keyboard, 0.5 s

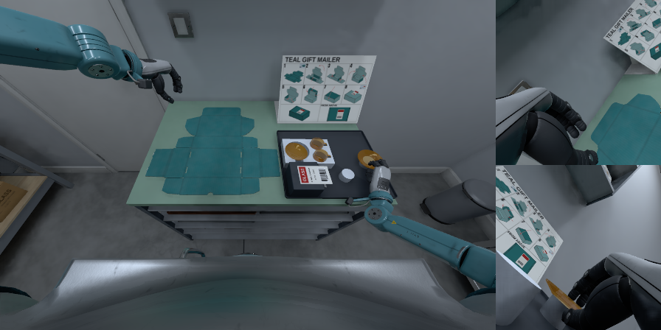R 497 563 363, 31 56 77, 21 -83 52, 13, tips 15 33 124, 21 61 126, 4 62 125. L -238 316 488, 7 98 19, -33 21 -92, 30, tips 15 -24 124, 21 -69 126, 4 -69 126. Base. Head 0 56. Camera 606, 0 83 56, 100 0 0

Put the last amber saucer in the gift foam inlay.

R> x13 thumb 0 6 0 index 0 -3 0 middle 0 -7 0
